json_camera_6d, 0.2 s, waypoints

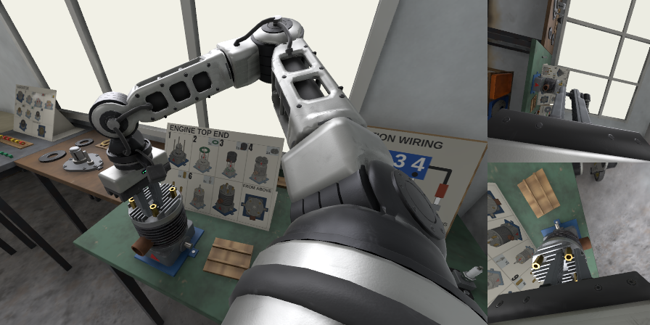R -203 97 413, 0 83 56, -45 50 -74, 21. L -516 311 88, 16 -56 82, 0 -83 -56, 13. Base. Head -60 34. Camera 526, 0 -82 -57
{"right": {"position": [-0.203, 0.097, 0.413], "rotation": [0.893, 0.256, -0.371, -0.451, 0.503, -0.737], "gripper": 0.021}, "left": {"position": [-0.516, 0.311, 0.088], "rotation": [-0.988, -0.091, 0.127, 0.004, -0.826, -0.564], "gripper": 0.013}, "base": [0.000, 0.000, 0.000], "head": [-1.051, 0.601]}

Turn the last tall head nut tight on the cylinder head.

{"right": {"position": [-0.203, 0.097, 0.413], "rotation": [0.911, 0.234, -0.340, -0.413, 0.513, -0.752], "gripper": 0.021}, "left": {"position": [-0.516, 0.311, 0.088], "rotation": [-0.988, -0.091, 0.127, 0.004, -0.826, -0.564], "gripper": 0.013}, "base": [0.000, 0.000, 0.000], "head": [-1.049, 0.601]}
